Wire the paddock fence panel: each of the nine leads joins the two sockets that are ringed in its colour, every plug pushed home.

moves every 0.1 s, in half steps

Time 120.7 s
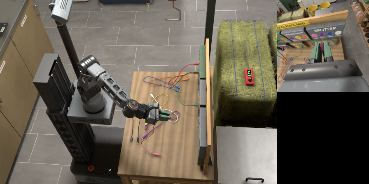C553 R506857465590543496495502400012e406821530

R535602502499502504500
R532602497499502504500
R529604491501504504500
R526604490501504504500
R524604486499504504500
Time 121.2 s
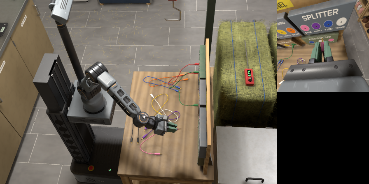C553 R514885463588547494492501400012e415827523

R523606482
R524604480499502502500
R526602480499504504500
R527602475
R528598471500504502500
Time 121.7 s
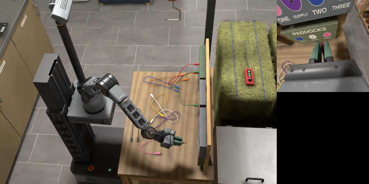C553 R521913457587549491490500401012e428839512

R531592472501504504500
R537584481
R537564489499502502500
R534544494
R522522497
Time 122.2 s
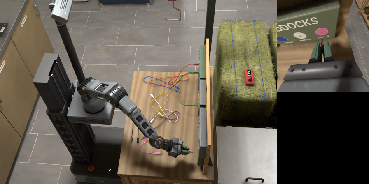C553 R531931453585551490488500401012e438855505

R512510497500502500500
hold
hold
R500500500
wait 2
R510498500500500502500
